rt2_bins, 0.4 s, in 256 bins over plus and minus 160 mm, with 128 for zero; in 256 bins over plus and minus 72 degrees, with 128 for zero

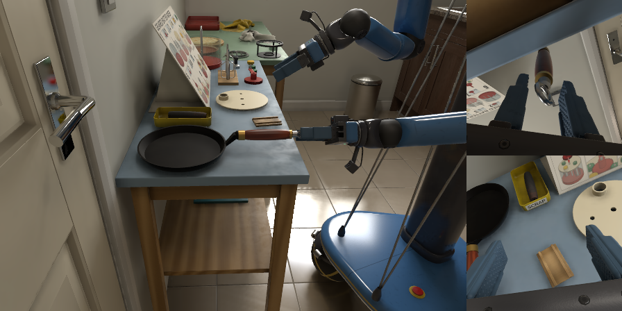R 451 -240 152, 73 -36 -58, -51 -85 -11, 94. L 470 -64 43, 95 -32 1, 26 79 56, 38. Base. Camera 911 543 418, -33 -79 -52, -93 37 1

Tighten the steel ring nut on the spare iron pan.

0 128 128 128 128 128 128 0 128 128 128 76 144 123 248 128 128 128
